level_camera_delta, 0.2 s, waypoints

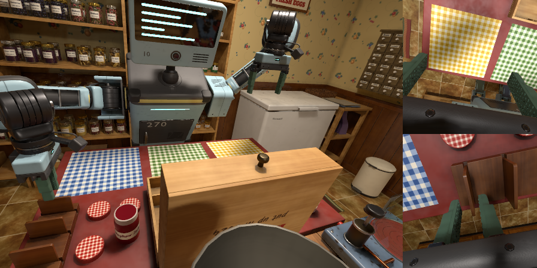R -323 368 353, 0 100 0, 33 0 -94, 25. L 243 148 688, 0 100 0, -95 0 -33, 110. Base. Camera 468, 5 45 89, 99 -11 0

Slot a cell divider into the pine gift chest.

R501521499500501500500 L500499500 B500500500
